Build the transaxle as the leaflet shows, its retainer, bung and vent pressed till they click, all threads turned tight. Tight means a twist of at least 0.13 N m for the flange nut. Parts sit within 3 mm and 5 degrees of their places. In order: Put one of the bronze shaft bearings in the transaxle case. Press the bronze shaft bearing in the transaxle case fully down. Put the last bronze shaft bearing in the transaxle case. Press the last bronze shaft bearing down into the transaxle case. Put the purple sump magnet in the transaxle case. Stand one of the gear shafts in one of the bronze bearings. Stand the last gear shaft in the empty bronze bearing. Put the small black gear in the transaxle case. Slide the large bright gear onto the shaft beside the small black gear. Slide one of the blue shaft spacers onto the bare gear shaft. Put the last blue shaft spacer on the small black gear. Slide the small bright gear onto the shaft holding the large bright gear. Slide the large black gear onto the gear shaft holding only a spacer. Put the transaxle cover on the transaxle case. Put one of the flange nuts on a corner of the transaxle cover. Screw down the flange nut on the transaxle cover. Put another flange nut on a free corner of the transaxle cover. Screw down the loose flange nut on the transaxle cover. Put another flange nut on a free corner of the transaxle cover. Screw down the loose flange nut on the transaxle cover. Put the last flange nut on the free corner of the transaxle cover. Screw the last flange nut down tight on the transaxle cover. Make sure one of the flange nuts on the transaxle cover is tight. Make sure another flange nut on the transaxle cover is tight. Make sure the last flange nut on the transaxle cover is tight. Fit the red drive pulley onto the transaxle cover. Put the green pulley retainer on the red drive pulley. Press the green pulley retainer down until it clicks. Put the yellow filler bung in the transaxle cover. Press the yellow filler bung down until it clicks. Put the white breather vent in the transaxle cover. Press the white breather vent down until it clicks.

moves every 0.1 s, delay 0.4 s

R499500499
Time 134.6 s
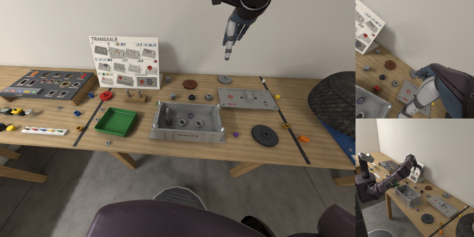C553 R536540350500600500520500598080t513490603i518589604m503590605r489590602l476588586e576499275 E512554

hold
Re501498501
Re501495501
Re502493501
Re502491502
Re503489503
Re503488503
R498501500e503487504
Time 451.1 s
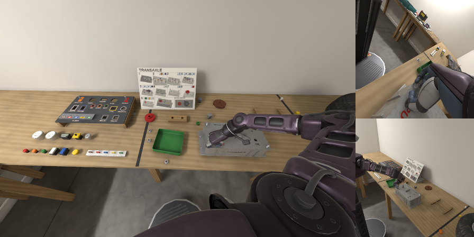C549 R544641322500600500402500479013t515522590i514559592m505536562r492533555l482533550e600557289 E480550

R499501511m500500501
R503501509
R504501507i500497500
R496502506i500496500
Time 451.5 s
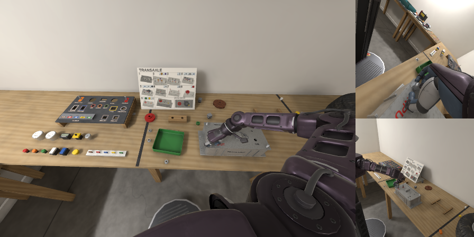C549 R543641325500600500402500479014t514521590i515560592m505536562r492533555l482533550e599558291 E480550

R488501505
R488501504
Ri500501500
hold
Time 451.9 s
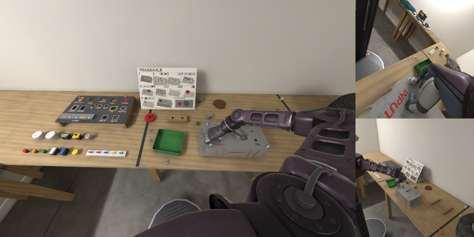C549 R543641328500600500402500479014t514521590i514559592m505536563r492533555l482533550e598558292 E480550

hold
Ri500501500
R499499499
hold
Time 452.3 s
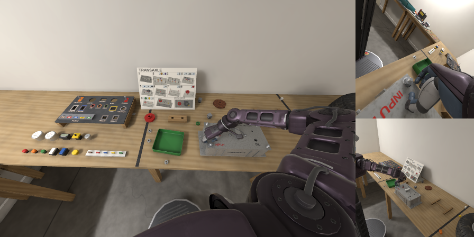C549 R540641329500600500402500479013t514521590i514557592m505536563r492533555l482533550e596559294 E480550

hold
R492500494
R486501489
R491500490
R501500493
R505500492
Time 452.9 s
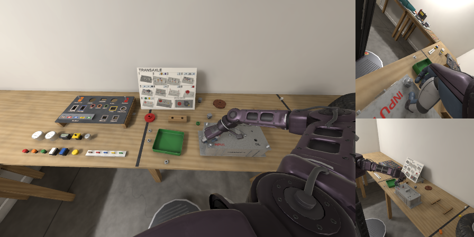C549 R540641329500600500402500479014t514521590i514558592m505536563r492533555l482533550e596559295 E480550

R505499490t504501500
R502499488
R499500487t506501499
R495500487t507502499
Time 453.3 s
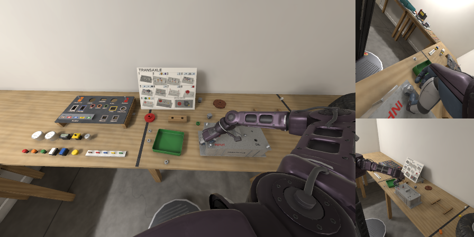C549 R537641326500600501402500479014t511520591i514558592m505536563r492533555l482533550e596559294 E480550

R493500489t507504498
R500500492
R511499494t502505497
R518498500t500503499
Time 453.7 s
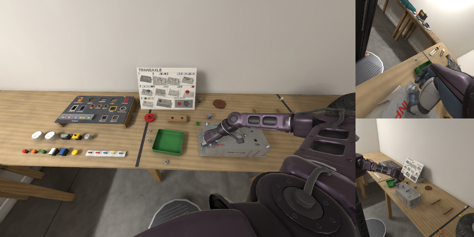C549 R538641323500600501402500479016t511519592i514558592m505536563r492533555l482533550e597558291 E480550

R517499507t497500500
R507500508t497499501
R497501506
R493501507
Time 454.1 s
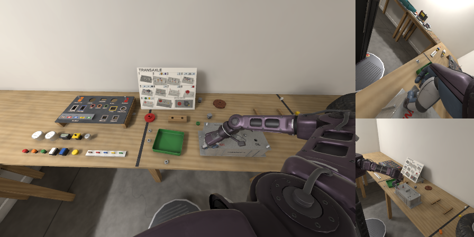C549 R540641320500600500402500479013t518522590i514558592m505536563r492533555l482533550e599558290 E480550

R493501509t499499500m500501500
R496501511
R500500510i499498499
R503500509i499497499
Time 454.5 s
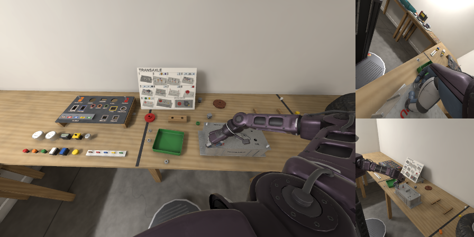C549 R544641323500600500402500479013t515522590i515559592m505536562r492533555l482533550e599558290 E480550

R503500507i500496499
R495501505i500496499e495499508
R486501503i500495499
R481500498
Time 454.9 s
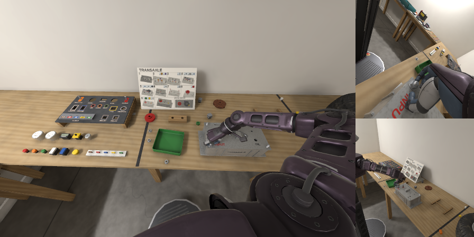C549 R543641326500600500402500479015t514521590i514561592m505537562r492533555l482533550e598558292 E480550

R482500492i500500501
R491500492i500502500
R501500493i500502500
R505500493i500501500
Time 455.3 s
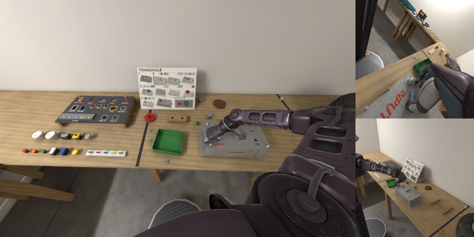C549 R541641329500600500402500479014t514520590i514557591m505537562r492533555l482533550e596558294 E480550

R505500491t503500501
R503500488
R501500486t507500501
R498501485t509500501
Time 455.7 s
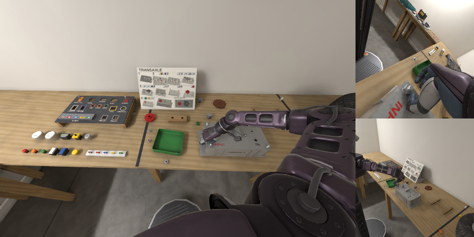C549 R537641326500600501402500479014t512521590i514558591m505537562r492533555l482533550e596558294 E480550

R497501485t512500500
R505501484t514501500
R514501484t516502499
R517500491t517503499
